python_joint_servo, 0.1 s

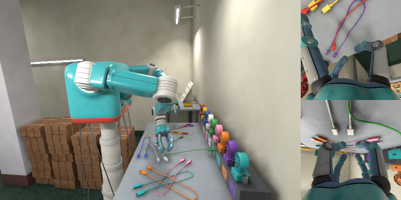R joints 80 16 -107 98 73 -100 132, 346 -158 61, 15 -64 -75, 85 -31 43, 35, tips 0 -24 123, 24 0 123, 0 24 123, -24 0 123. L joints 78 67 -96 108 87 -63 64, 426 306 120, 0 0 -100, -99 -14 0, 26, tips 0 20 111, 96 0 108, 0 -20 111, -96 0 109. Torso joints 518. Base. Camera 318 -886 465, -6 98 -19, 100 5 -5
right.servo_j([1.400, 0.277, -1.867, 1.716, 1.281, -1.738, 2.308])
right.gripper.move(0.035)
right.move_thumb(0.000, -0.024, 0.123)
right.move_index(0.024, 0.000, 0.123)
right.move_middle(0.000, 0.024, 0.123)
right.move_ring(-0.024, 0.000, 0.123)
left.servo_j([1.359, 1.169, -1.679, 1.877, 1.516, -1.100, 1.122])
left.gripper.move(0.026)
left.move_thumb(0.000, 0.020, 0.111)
left.move_index(0.096, 0.000, 0.108)
left.move_middle(0.000, -0.020, 0.111)
left.move_ring(-0.096, 0.000, 0.109)
torso.move(0.518)
base.move(0.000, 0.000, 0.000)

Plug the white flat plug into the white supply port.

right.servo_j([1.353, 0.323, -1.861, 1.691, 1.258, -1.653, 2.234])
